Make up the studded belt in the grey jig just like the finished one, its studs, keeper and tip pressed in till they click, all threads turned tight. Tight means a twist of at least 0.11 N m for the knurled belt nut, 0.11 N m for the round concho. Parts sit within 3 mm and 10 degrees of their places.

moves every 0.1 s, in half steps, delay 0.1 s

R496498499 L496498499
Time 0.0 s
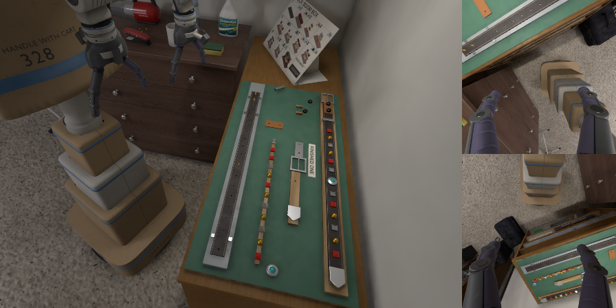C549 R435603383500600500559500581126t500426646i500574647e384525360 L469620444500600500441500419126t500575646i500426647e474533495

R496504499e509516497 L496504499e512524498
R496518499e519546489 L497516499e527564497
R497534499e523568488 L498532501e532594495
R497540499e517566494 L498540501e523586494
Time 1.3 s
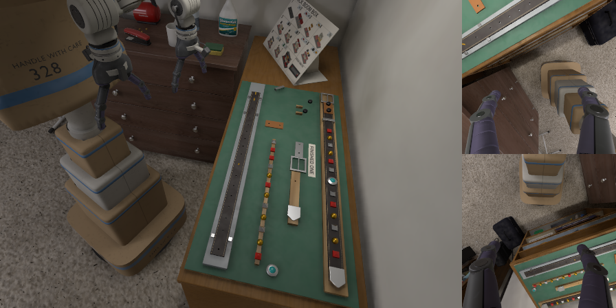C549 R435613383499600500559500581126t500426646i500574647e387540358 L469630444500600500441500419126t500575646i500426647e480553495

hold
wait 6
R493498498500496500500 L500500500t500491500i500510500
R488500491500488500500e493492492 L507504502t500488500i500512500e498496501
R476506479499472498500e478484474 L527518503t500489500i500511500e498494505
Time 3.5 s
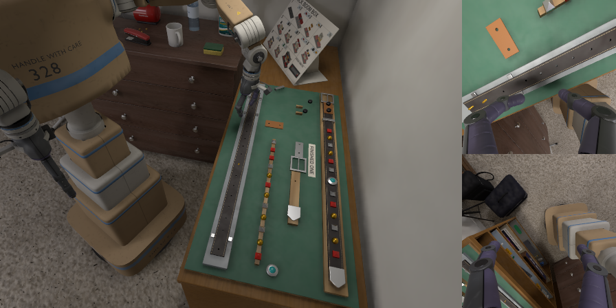C549 R397635345500600500428500569126t500426646i500574647e355544318 L522666450499600500441500419051t500538639i500471631e485572484

R485502488500482500500 L513510500t500492494i500501500
L503502501t500493502i500511496
Lt500506505i500501500
R498498501 Lt500502498
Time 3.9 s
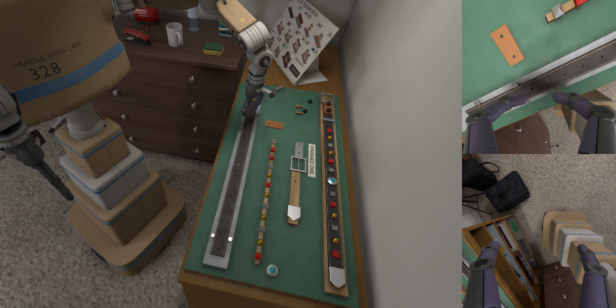C549 R395636343501600501419500559126t500426646i500574647e351545316 L526669450499600500441500419035t500528633i500476629e485576480

Lt500500496
Lt500497496
Lt500498498
R496496501 L494496502t500495498i500504498
R494496502 L494494502t500499500i500499500
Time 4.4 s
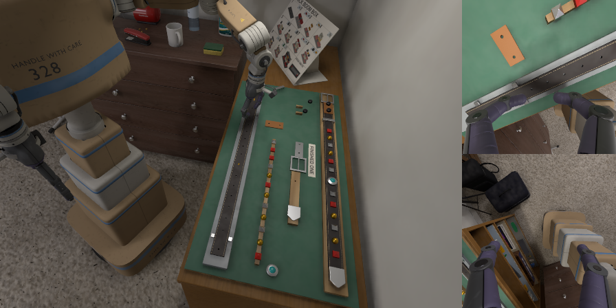C549 R395636343500600500420500559126t500426646i500574647e351545316 L526669450500600500441500419039t500529630i500473631e485576480

L494494502
hold
hold
hold
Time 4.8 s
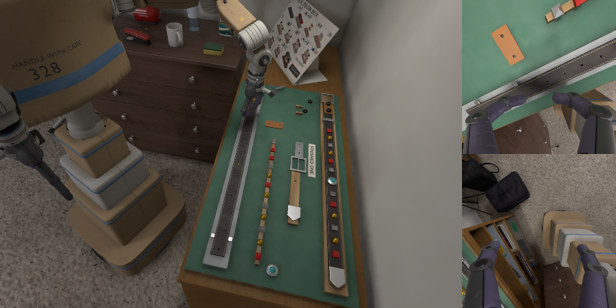C549 R394635343500600500420500559126t500426646i500574647e351545316 L525668450500600500441500419039t500528630i500473630e485575481

B503502497
B510506491
B518511484
B525516476
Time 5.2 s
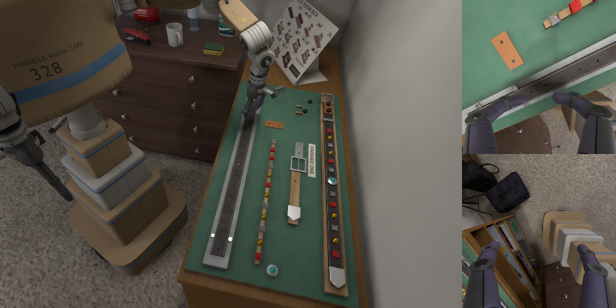C549 R395635342501600500421500561126t500426646i500574647e352545316 L528668447500600500440500420039t500528630i500473630e488575479

B531520471
B537523466
B539523464
B539523464
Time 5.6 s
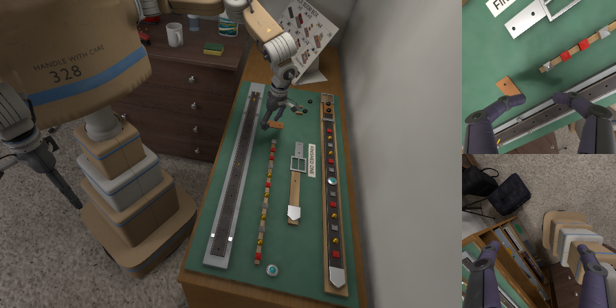C549 R404635338500600500427500568126t500426646i500574647e357545316 L546669430500600500433500426039t500528630i500473630e507576467

B537522466
B533520470
B527517475
L494496501 B520512482
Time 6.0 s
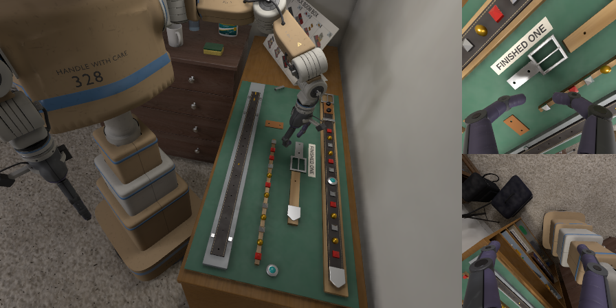C549 R412635333500600500434500575126t500426646i500574647e363545316 L563669411500600500426500433039t500528630i500473630e528575451

B511507490
hold
hold
hold
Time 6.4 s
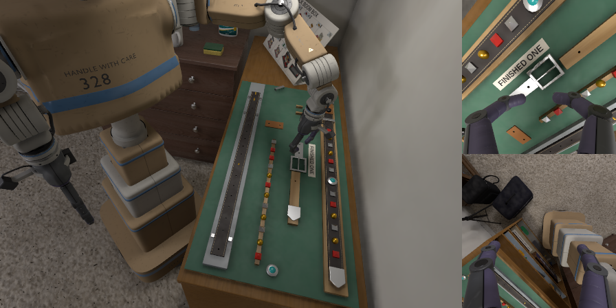C549 R414635332501600500436500577126t500426646i500574647e365545316 L566668405500600500424500435039t500528630i500473630e535575445

hold
hold
hold
hold
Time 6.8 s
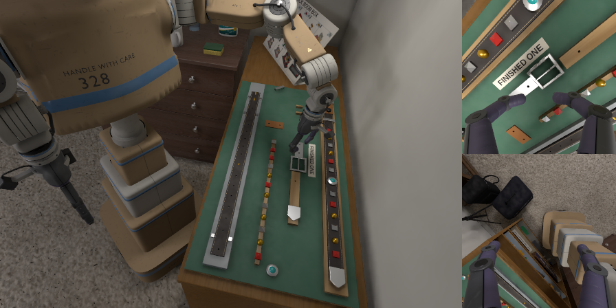C549 R414635332500600500436500577126t500426646i500574647e365545316 L566669405500600500424500435039t500528630i500473630e535576445

hold
hold
hold
E500505
E501519
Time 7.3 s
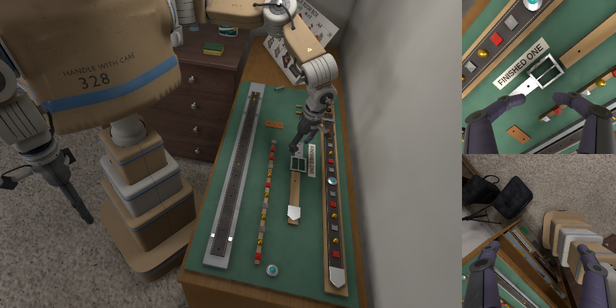C549 R414635332500600500436500576126t500426646i500574647e365545316 L566669405500600500424500435039t500528630i500473630e535575445

E502533
E502535
hold
hold
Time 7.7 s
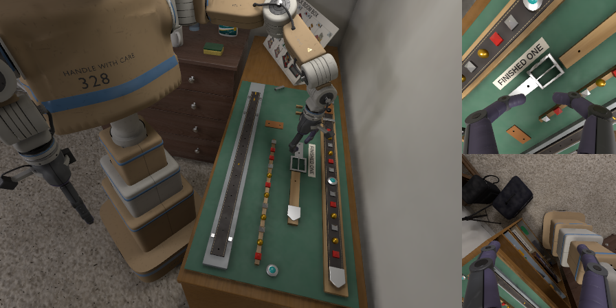C549 R414635332500600500436500576126t500426646i500574647e365545316 L566669405500600500424500435039t500528630i500473630e535575445

hold
hold
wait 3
L497498502500486500500
L497498502500468500500
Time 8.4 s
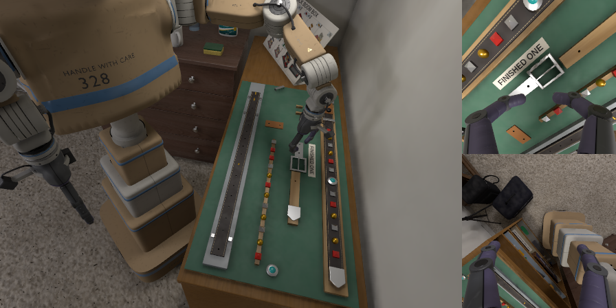C549 R414635332500600500436500576126t500426646i500574647e365545316 L566669405500600500424500435039t500528630i500473630e535575445

L498500504500438500500
L500504504500412500500
L501508509500398500500
L501510509500394500500
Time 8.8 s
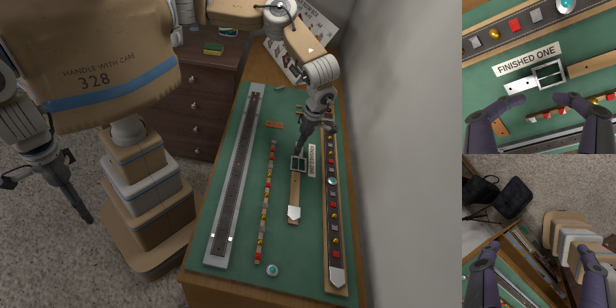C549 R414635332500600500436500576126t500426646i500574647e365545316 L567669405499600500459500409039t500528630i500473630e535578445

L502512511500392500500
L502514511502394499500
L502514511502392499500
L499512510500394500500
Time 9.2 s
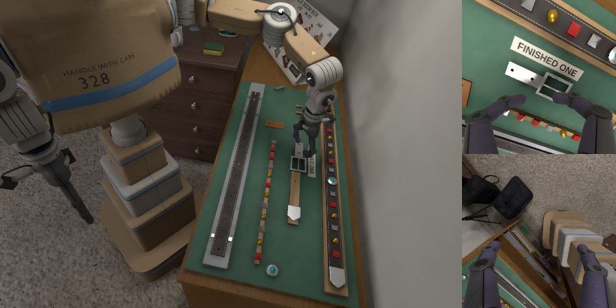C549 R414635332500600500436500577126t500426646i500574647e365545316 L568673407500600500538500407039t500528630i500473630e535584446

L499510510499394498500e502514499
L500506507500400500500e497506492
L498502504500428500500
L496498500500458500500
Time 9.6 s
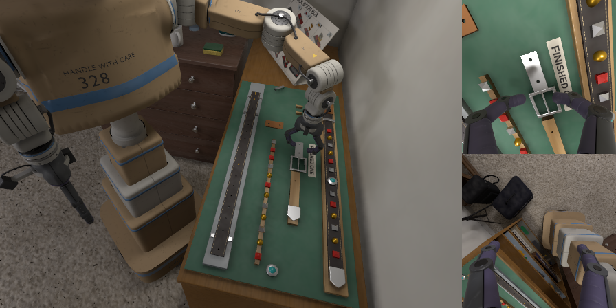C549 R414635332500600500436500577126t500426646i500574647e365545316 L569676409500600500592500462039t500528630i500473630e535587447

L497496502500480500500
hold
hold
hold
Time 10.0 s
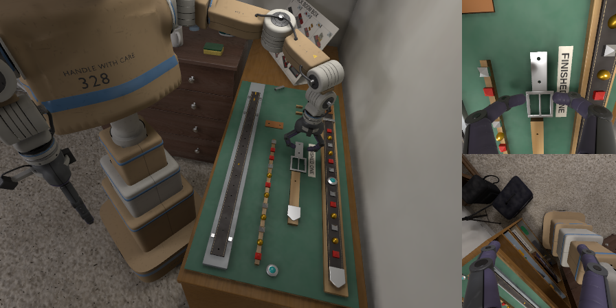C549 R414635332500600500436500576126t500426646i500574647e365545316 L569676409500600500598500481039t500528630i500473630e535587447

hold
L497508502
L497522502501502497500
L495528503
L495526503500502500500
